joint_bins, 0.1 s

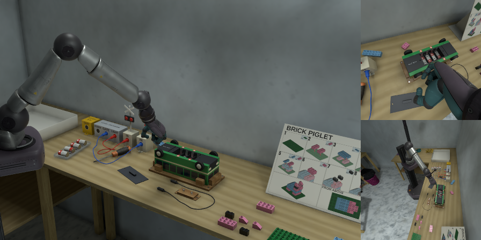R joints 20 41 13 92 12 29 5, 600 -21 171, -22 42 -88, 90 -26 -35, 14, tips 17 26 106, 17 68 108, 6 43 74, -10 41 66, -22 39 60. Torso joints 761. Base. Camera 27 -1599 943, 38 85 -37, 91 -41 0

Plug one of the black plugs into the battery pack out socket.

152 138 146 125 128 127 98 38 128 128 128 128 128 128 128 128 128 128 128 128 128 128 128 128 128 128 128
